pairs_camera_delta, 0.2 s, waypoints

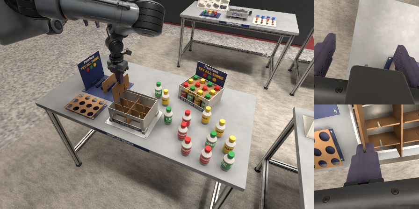R -200 -128 1014, -1 73 69, 91 30 -30, 2. L -494 -606 1429, 3 69 72, 92 25 -28, 94. Base. Camera 826, 1 -73 -68

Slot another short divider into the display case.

R: position x=+12 y=+28 z=-17 grip=-1 | L: position x=+0 y=+0 z=+0 rotation rx=+0.0 ry=+0.0 rz=+0.0 | base forward=+0 left=+0 turn_left=+0.0
